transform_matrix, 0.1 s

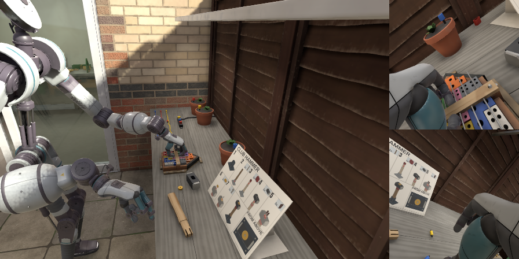R 517 -600 949, 37 -28 -88, 76 -46 46, 36, tips 22 19 153, 22 96 155, 8 54 93. L 716 5 808, 1 3 -100, -100 0 -1, 10, tips 25 -36 134, 27 -76 135, 9 -56 79. Base. Camera 570 -1225 1571, 19 89 -42, 98 -20 2
right matrix: 0.533 0.759 0.374 0.517 0.845 -0.456 -0.279 -0.600 -0.041 0.465 -0.884 0.949; gripper: 0.036; thumb: 0.022 0.019 0.153; index: 0.022 0.096 0.155; middle: 0.008 0.054 0.093
left matrix: 0.000 -1.000 0.011 0.716 -1.000 0.001 0.025 0.005 -0.025 -0.011 -1.000 0.808; gripper: 0.010; thumb: 0.025 -0.036 0.134; index: 0.027 -0.076 0.135; middle: 0.009 -0.056 0.079
base: 0.000 0.000 0.000

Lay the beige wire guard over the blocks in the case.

right matrix: 0.533 0.759 0.374 0.518 0.845 -0.456 -0.279 -0.599 -0.041 0.465 -0.884 0.950
left matrix: 0.000 -1.000 0.012 0.716 -1.000 0.001 0.025 0.005 -0.025 -0.012 -1.000 0.807; gripper: 0.011; thumb: 0.025 -0.035 0.134; index: 0.027 -0.077 0.135
